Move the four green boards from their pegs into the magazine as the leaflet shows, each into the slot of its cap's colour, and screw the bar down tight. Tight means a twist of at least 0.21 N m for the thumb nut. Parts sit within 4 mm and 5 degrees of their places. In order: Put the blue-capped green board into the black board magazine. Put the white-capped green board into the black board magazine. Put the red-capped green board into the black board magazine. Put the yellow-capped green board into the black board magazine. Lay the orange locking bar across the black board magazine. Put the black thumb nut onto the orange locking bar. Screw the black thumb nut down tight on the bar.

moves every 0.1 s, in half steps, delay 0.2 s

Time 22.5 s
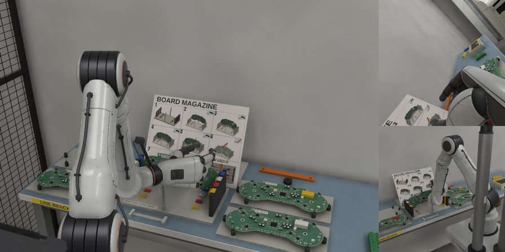C527 R509675563537514592593498463028t522532676i522601678m509562605r486557593l470556584e452579479

R548458478472512507500t499497500i499503500
R551472476470512508500
R552480474469512510500
R551488476469510510500t500499500
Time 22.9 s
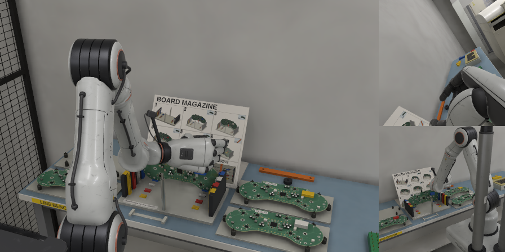C527 R519665558543533584590495456030t521531676i522603678m509562605r486557593l470556584e454567460

R554492475467508509500
R557496474467508509500
R558500472468508511500
R556504471467506513500
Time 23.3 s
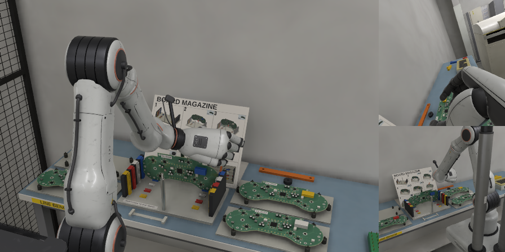C527 R529664553545552573588491453032t521529676i521604678m509562605r486557593l470556584e456563450

R558508470467506513500
R561510469467504513500
R561512469469502514500
R562514467468502516500
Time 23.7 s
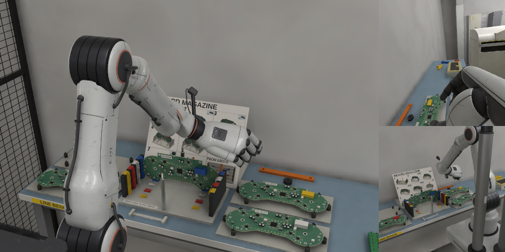C527 R543666545541574553586487451032t521529676i521604678m509562605r486557593l470556584e459563447

R563518466468502516500
R565520466468500516500
R568522464467498518500
R567524461466498520500
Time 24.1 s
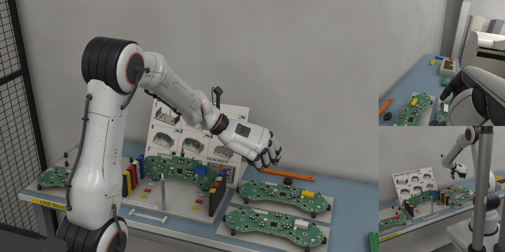C527 R557671537531589534588487454032t521529676i521604678m509562605r486557593l470556584e465564449

R568528459468496520500
R565532460470494521500
R565538460470494521500
R565546460470494521500
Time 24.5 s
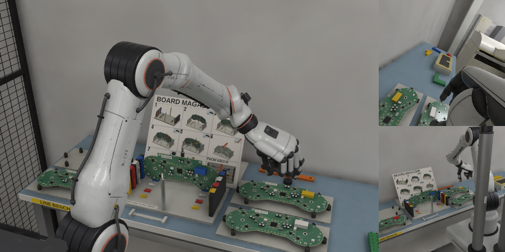C527 R571678528516598512591491459032t521529676i521604678m509562605r486557593l470556584e474568455

R556556465475494519500
R542566471482494514500
R524562482490496506500
R508550493
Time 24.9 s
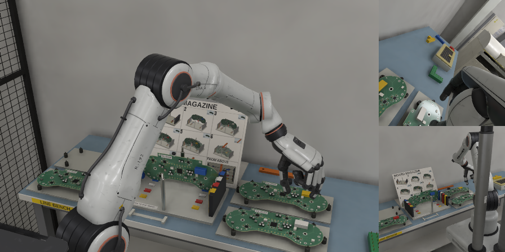C527 R582687520500600494593497464032t521529676i521604678m509562605r486557593l470556584e487577462

R496530500
hold
R496500498
hold
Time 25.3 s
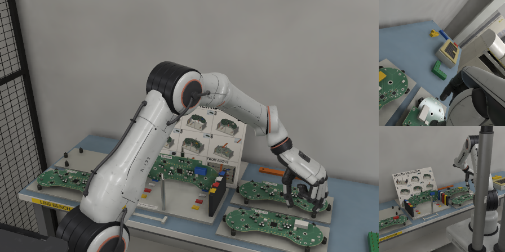C527 R585699518497599489594499466032t521529676i521604678m509562605r486557593l470556584e493583466

hold
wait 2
R496498500
hold
R497498501
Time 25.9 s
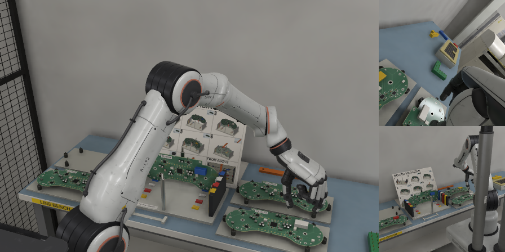C527 R585699518498599490594499466032t521529676i521604678m509562605r486557593l470556584e492583466

hold
hold
R500516500
R504534502
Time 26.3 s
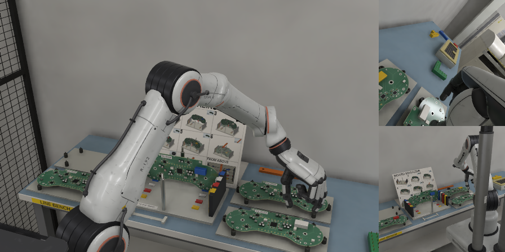C527 R584699518498599490594499466032t521529676i521604678m509562605r486557593l470556584e492583466

R505548503
R505550503501498498500
R501544503
R500534500
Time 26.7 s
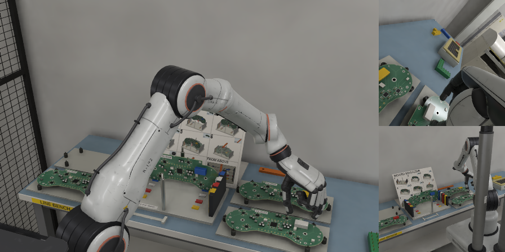C527 R585707519497599489594499466032t521529676i521604678m509562605r486557593l470556584e495586469

R498524499
R499520497
R498508499
hold
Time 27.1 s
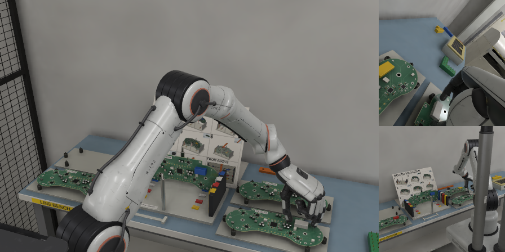C527 R586714520498599490594498466032t521529676i521604678m509562605r486557593l470556584e497590471

hold
Rt500502501i500497500
Rt500504500i500494500
Rt501505500
Rt501506500i500494500
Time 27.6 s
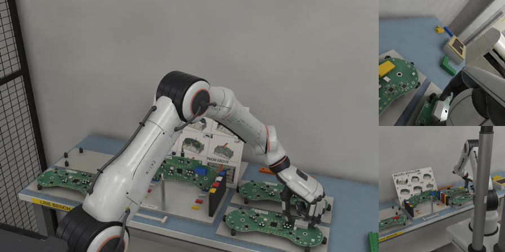C527 R586715520498599490594498466031t521530677i521603678m509562605r486557593l470556584e497590471

R499500497i500494500
Rt500505500i499494500
Rt500505500i500499500
Rt500506499i500500499
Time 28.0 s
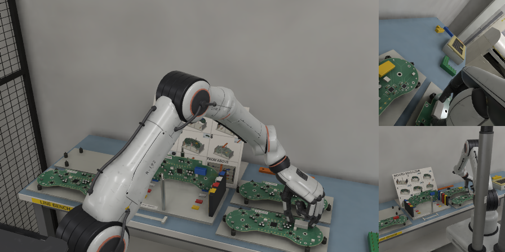C527 R586715520498599490594499466023t521535677i522597679m509561605r486557593l470556584e497590471

Ri501491498
Rt501515496i502480495m500500496r500500497l500500497
Rt503525493i504471492r500500496l501500496
Rt503529491i504470490m500500495r500500496l501501496
Rm500500495r500500496l501501496
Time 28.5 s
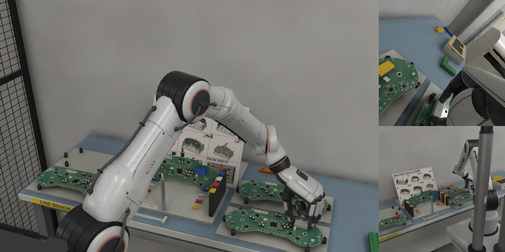C527 R586715520498599490594499466019t521537677i522595678m509562604r486557593l470556583e497590471

Rr500500496
Rm500500496r500501496l500501497
Rt503528492m500500496r500501496l500501497
hold
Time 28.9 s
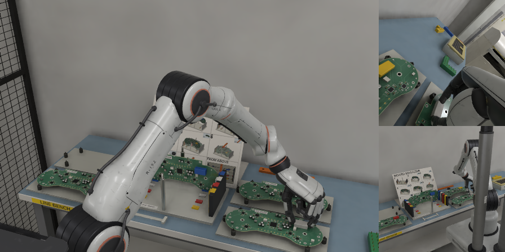C527 R586715520498599490594499467018t521538676i521594678m509562597r486557586l470557578e497590471

R498496499m500500496r499501496l500501497
R498480499
R498458499m500501497r500501497l500501498
R496430494501500498500m500502498r500502498l500501499
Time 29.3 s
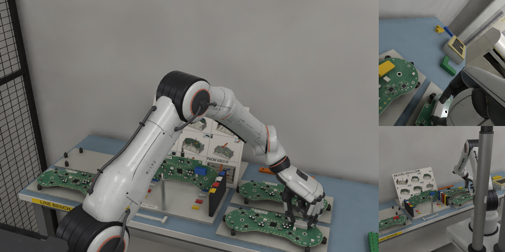C527 R586715520498599490594499466019t521538676i521594678m509562592r486558582l469558574e497590471

R491412487504500495500
R478406472512500488500
R462410460517500482500
R445422458523500480500
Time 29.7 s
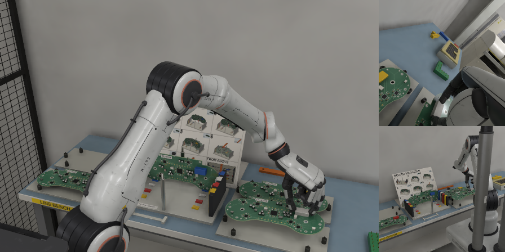C527 R585700518502600493594496466020t522538677i521593678m509564589r486560580l469559572e493583466

R433434468525500479500
R424450482527500480500
R419466497528500482500
R416476513528502487500
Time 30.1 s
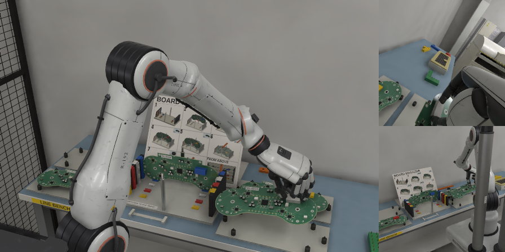C527 R573684511518598511593486465020t521538677i521593678m509564589r486560580l469560572e476567450

R416480524527502489500
R418484532528502491500
R419486537530502492500
R421488545530502492500
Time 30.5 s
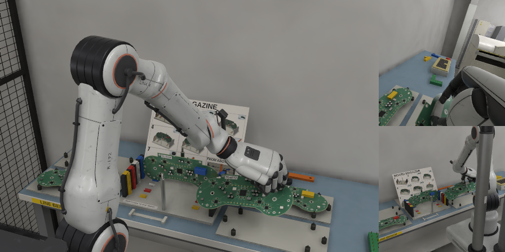C527 R555678516530590531591483461020t521538677i521593678m509564589r486560580l469560572e463561439

R423490550531502495500
R431494553531500495500
R435496553531500495500
R437498554531498495500
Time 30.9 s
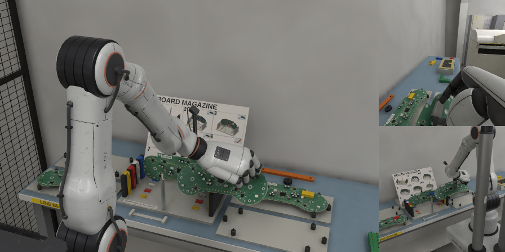C527 R541675525536580548589486456020t521538677i521593678m509564589r486560580l469560572e457560437

R438496551532498493500
R442496548532496493500
R446496545534494494500
R449496542535492492500
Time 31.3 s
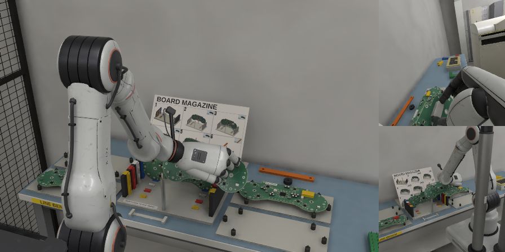C527 R527674537540564565588491454020t520538676i521593678m509564589r486560580l469560572e455561442

R449496542534492489500
R452500541533490491500
R455502539536490490500
R461506535534488489500
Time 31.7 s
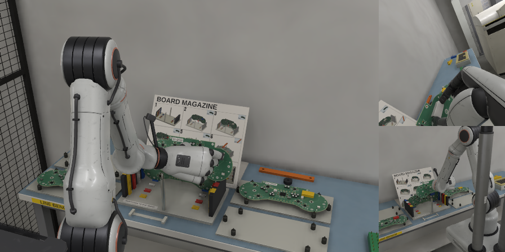C527 R514672549541541581590497456020t520538676i521593678m509564589r486560580l469560572e453564452

R464512534533488491500
R471522528530488492500
R478532523525490494500
R489536510
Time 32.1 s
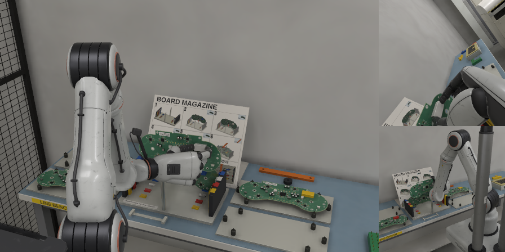C527 R505672558536517592593499463020t519538676i521593678m509564589r486560580l469560572e451571467

R498534499t506529491i505472491r500501499
R503520495
hold
hold
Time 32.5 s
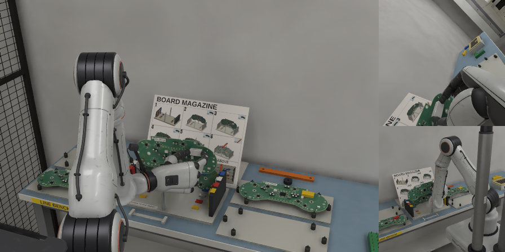C527 R503680560534508594594500466019t519538676i522594678m509564589r486561579l469560572e450580480

hold
hold
hold
R502498496
Rt507529492
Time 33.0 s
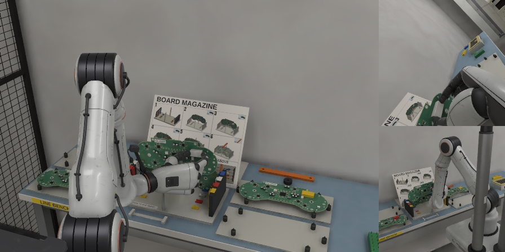C527 R503680560534509594594500466019t519538676i522594678m509564589r486561579l469560572e450581481

R502498496
hold
hold
R502510496502502501500
R502524496503504504500
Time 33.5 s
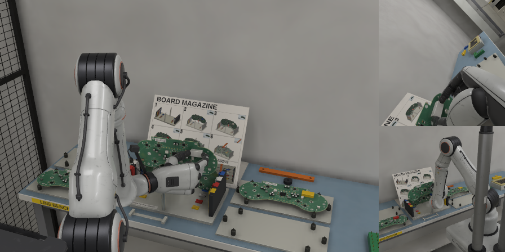C527 R503680560534509594594500466020t521538677i522593678m509564589r486561579l469560572e450581481

R502530496
R502528496504502502500
R502532496
R499536497
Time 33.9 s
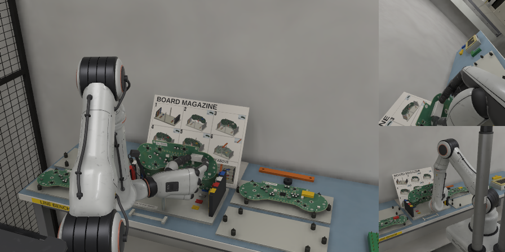C527 R503685559535508593593502464020t521538677i522593678m509564589r486561579l469560572e450584484

R499542497499500502500
R501548498
R502544496
R502536496
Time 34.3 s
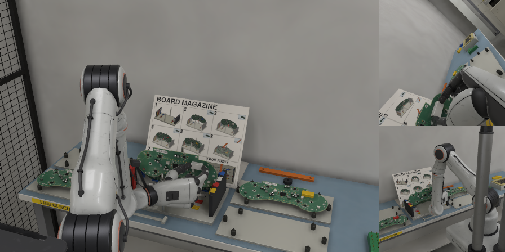C527 R503694559536508593593502464020t521538677i522594678m509564589r486561579l469560572e450591491

R500528496
R500518496
R499508497
hold
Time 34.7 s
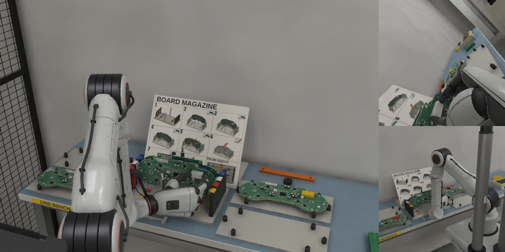C527 R503702559536508593593502464020t521538677i522594678m509564589r486561579l469560572e450599496

Rt506529491i503472491
hold
R502498496500500500500t505522494i503479494
Rt502508499i502493499
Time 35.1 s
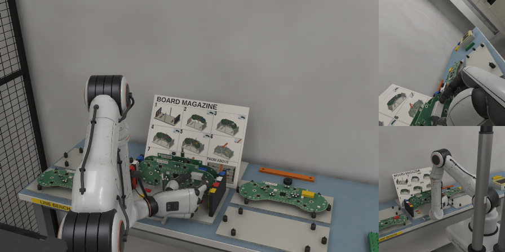C527 R503703559535508593593502464020t521538676i521594678m509564589r486561579l469560572e450600497

Rt500499500i501500500
Rt500499500i501501500
Rt500499500i500501500
Rt500498500i500502500
Rt500495500i500505500m500499502r500499502l500499502
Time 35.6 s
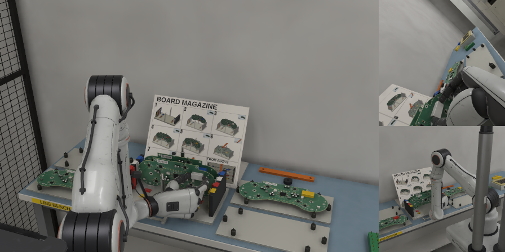C527 R503703559535508593593502464023t521536677i522596679m509564589r486561579l469560572e450600497

Rt500496500m500499508l500500504
Rt500498500i499503500m500497510r500497508l500499505
Rm500499510r500498506l501497508
R500496496m500500507
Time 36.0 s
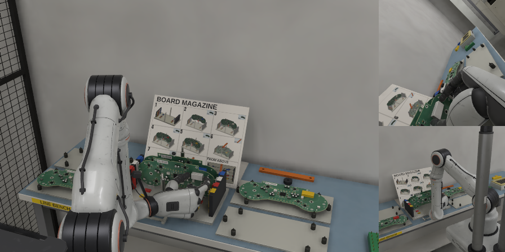C527 R503703559535508593593502464029t521532677i522601679m509562595r486560582l468559575e450600497

R497484488m500500503r500500503l501500503
R494468480m499500503l501500502
R498442481r500500503l501500502
R502422487m500501502r500500503
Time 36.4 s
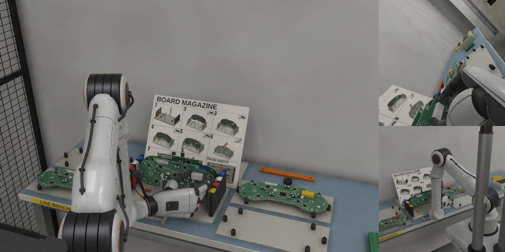C527 R503702558536508593593502464029t521531677i521601679m509561603r486558588l469556582e449599496

R508416493r500500503l500499501
R510424494r500500503
R509440495r500499502
R508458497
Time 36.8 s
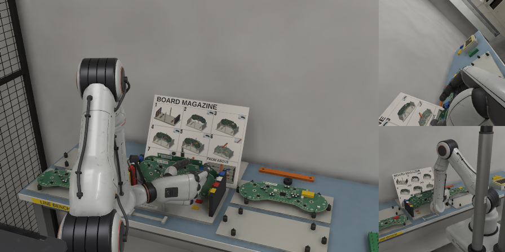C527 R503687556535508593593502464029t521531677i521602679m509562605r486558592l470556584e450585485

R505478498
hold
hold
hold
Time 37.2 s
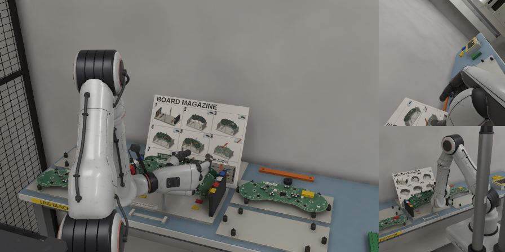C527 R505678555535508593593502464029t521531677i521602679m509562606r486557594l469555584e451578477

Rt501499500i500502500
Rt500489502i499513502
Rt500474503i499524502
Rt500462499i500537498
Rt501471497i501532495
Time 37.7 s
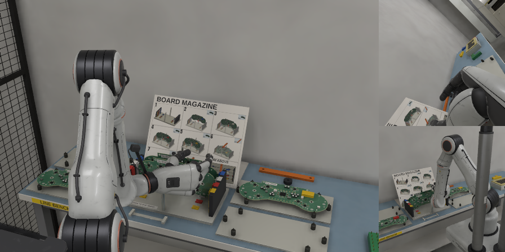C527 R504678555535508593593502464035t521528678i521607679m509562606r486557594l469555584e451578478

Rt500480496
hold
Rt500496499i500501500
hold
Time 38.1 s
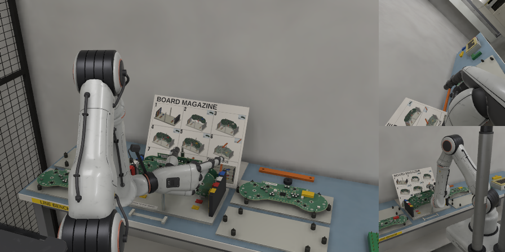C527 R504678555535508593593502464095t521488676i521647676m509562606r486557594l469555584e451578478

hold
hold
hold
hold
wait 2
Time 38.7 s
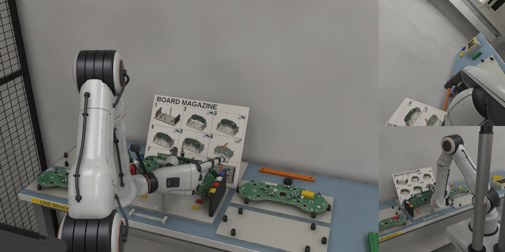C527 R504678555535508593593502464100t521484675i521648676m509562606r486557594l469555584e451578478

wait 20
R497498507498494504500t500503501i500491502
R492496516496488509500t500509502i500485502
R487492527494482513500t500512501i500485501
R482492534490476515500t500512500i500489500
R477490535488472516500t500509500i500489500
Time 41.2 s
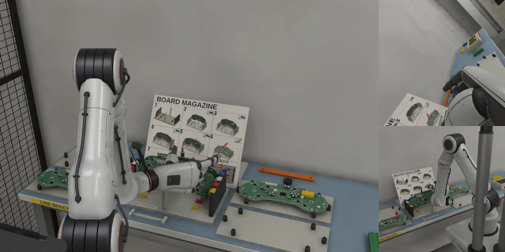C527 R503677558530511595595506470086t521491677i521635678m509562606r486557594l469555584e451577476

R472488536485468517500t500511500i500489500
R473486534484468519500t500511500i500489500
R474484532484468519500t500510500i500489496
R473484529483470518500t500510500i500488489
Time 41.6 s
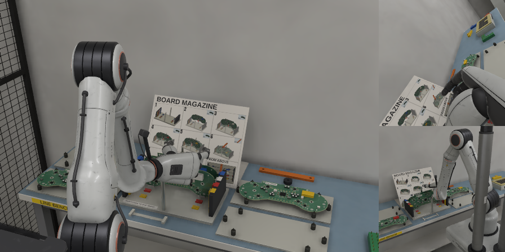C527 R496676567507520598598516489064t521506677i521620678m509562606r486557594l469555584e454570466

R472484527481470517500t500510499i501488481
R470484526479470517500t500509495i500496491
R469488523477472516500t500509489i501498492
R467490524473472514500t501509482
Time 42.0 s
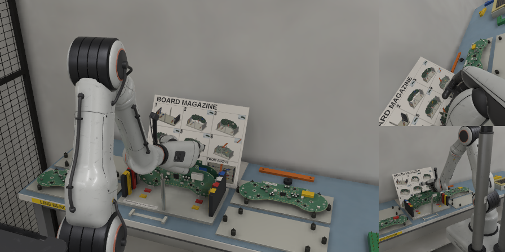C527 R490674573486529595596528505044t521518677i522604665m509562606r486557594l469555584e456565454

R466492521473474511500t500505488
R466492520473478510500t501503491
R465494517473482510500t499501502i500498499m500500499l501500500
R463494518472484509500t500499500i500500499m499500500
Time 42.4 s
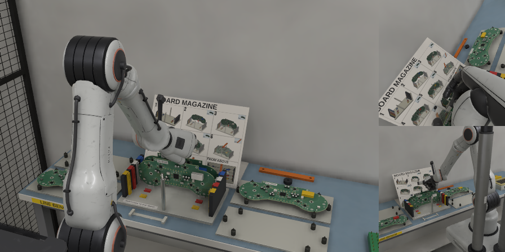C527 R481673578465542584590540517031t523530660i523602657m509562606r486557594l469555584e456562447

R458496518467484504500t500501501i500499500
R451496519464486501500t501501496i500501501
R447496519463490498500m501500500
R446500516463494498500
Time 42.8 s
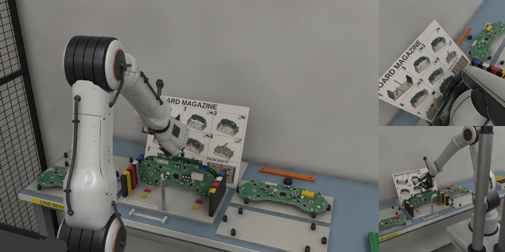C527 R471674582452558566585550518030t522531659i523601657m508562606r486557594l470555584e456563448

R444500516462496495500
R440502514464496492500
R439504511465498490500
R436506509466502488500
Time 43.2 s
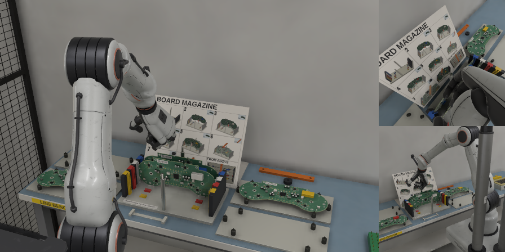C527 R460674585452575546586551506029t523531656i523602658m509562606r486557594l470555584e454565455

R434508509465504486500
R431512505467504485500
R430516502468504483500
R431518501468506483500
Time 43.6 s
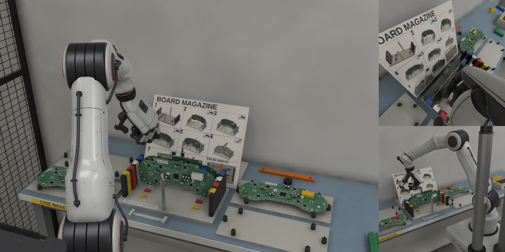C527 R447677586462589525591541492029t523531656i523602658m509562606r486557594l470555584e448571468

R430522498469506481500
R427528494472508480500
R427532490474508481500
R429540486476508480500
